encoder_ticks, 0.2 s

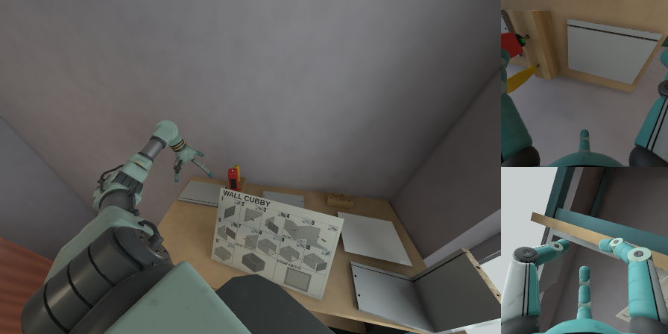R joints -25 39 -37 120 -46 -52 20, 335 -242 821, 92 1 -39, 5 99 14, 50, tips 0 -33 146, 29 16 147, -28 16 146. L joints 17 66 9 68 110 -114 -10, 413 651 984, 26 -16 -95, -86 41 -31, 142, tips 0 104 131, 90 -52 133, -90 -52 133. Torso joints 463. Base. Head 39 39. Camera 89 56 1511, 61 49 -63, 63 -78 0
1758,2496,1632,3410,1529,1452,2275,50,0,-33,146,29,16,147,-28,16,146,2236,2801,2146,2825,3305,749,1939,142,0,104,131,90,-52,133,-90,-52,133,463,0,0,2048,2492,2488

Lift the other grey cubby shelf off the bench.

1758,2496,1632,3410,1529,1451,2275,50,0,-34,147,28,16,147,-28,16,146,2292,2777,2059,2817,3167,722,1808,142,0,104,131,90,-52,133,-91,-52,133,463,0,0,2048,2492,2488
